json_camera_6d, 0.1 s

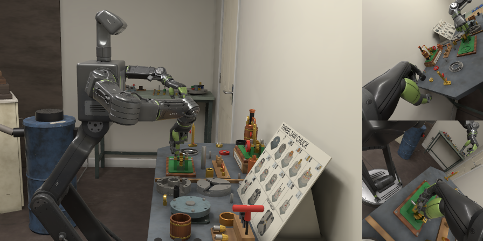R -21 125 1583, -2 98 20, -28 -20 94, 6, tips 15 36 125, 24 57 125, 7 57 126, -10 43 58, -22 41 53. L -7 -96 2089, 26 96 -10, -64 25 73, 35, tips 15 -13 125, 15 -81 126, 6 -43 74, -10 -40 66, -21 -39 60. Base. Camera 546, 3 -98 -21
{"right": {"position": [-0.021, 0.125, 1.583], "rotation": [-0.959, 0.036, -0.282, -0.284, -0.197, 0.938], "gripper": 0.006, "thumb": [0.015, 0.036, 0.125], "index": [0.024, 0.057, 0.125], "middle": [0.007, 0.057, 0.126], "ring": [-0.010, 0.043, 0.058], "little": [-0.022, 0.041, 0.053]}, "left": {"position": [-0.007, -0.096, 2.089], "rotation": [-0.723, 0.121, -0.680, -0.641, 0.248, 0.726], "gripper": 0.035, "thumb": [0.015, -0.013, 0.125], "index": [0.015, -0.081, 0.126], "middle": [0.006, -0.043, 0.074], "ring": [-0.010, -0.040, 0.066], "little": [-0.021, -0.039, 0.060]}, "base": [0.000, 0.000, 0.000]}

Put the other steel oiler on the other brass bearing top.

{"right": {"position": [-0.020, 0.125, 1.583], "rotation": [-0.959, 0.035, -0.282, -0.284, -0.196, 0.939], "gripper": 0.010, "thumb": [0.015, 0.033, 0.125], "index": [0.024, 0.060, 0.125], "middle": [0.007, 0.061, 0.126], "ring": [-0.010, 0.042, 0.058], "little": [-0.021, 0.041, 0.053]}, "left": {"position": [-0.007, -0.096, 2.089], "rotation": [-0.723, 0.122, -0.679, -0.640, 0.249, 0.727], "gripper": 0.034, "thumb": [0.015, -0.013, 0.125], "index": [0.015, -0.081, 0.126], "middle": [0.006, -0.043, 0.074], "ring": [-0.010, -0.040, 0.066], "little": [-0.021, -0.039, 0.060]}, "base": [0.000, 0.000, 0.000]}
